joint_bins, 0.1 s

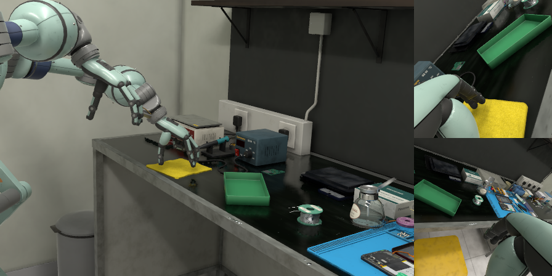R joints 105 20 -88 115 -112 94 -86, 482 15 227, 0 0 -100, 100 0 0, 96, tips 15 -12 123, 21 106 124, 4 106 125, -13 107 122. L joints 64 69 -75 113 44 -63 62, 547 349 33, 1 0 -100, -99 -15 -1, 82, tips 15 -2 125, 24 -99 126, 6 -99 126, -10 -41 60. Torso joints 319. Camera 911 -1066 460, -18 95 -23, 98 20 4

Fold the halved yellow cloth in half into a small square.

128 128 128 128 128 128 128 255 128 128 128 128 128 128 128 128 128 128 128 128 128 128 128 128 128 128 128 248 128 128 128 128 128 128 128 128 128 128 128 128 128
